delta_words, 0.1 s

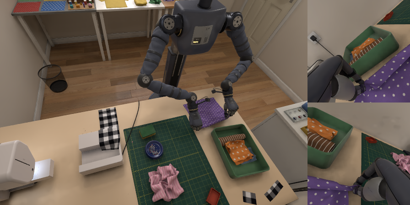R 365 900 449, 25 95 -17, 8 -19 -98, 0, tips 12 40 125, 17 51 125, 6 45 63, -10 43 56, -22 42 51. L 584 883 544, 10 93 -36, -17 37 91, 0, tips 15 -38 125, 18 -51 126, 6 -45 62, -10 -43 56, -22 -42 51. Base. Camera 1677, 6 81 58, 100 -8 0

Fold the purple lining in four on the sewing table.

R right 2 down 1 near 2 tipnear 2 tipright 1t505527489i504476488m500499501r500500500l500500500 L right 5 down 9 near 7 tipnear 2 tipright 1 open 1t502478491i503522490m500500500r500500500l501500500 B500500500
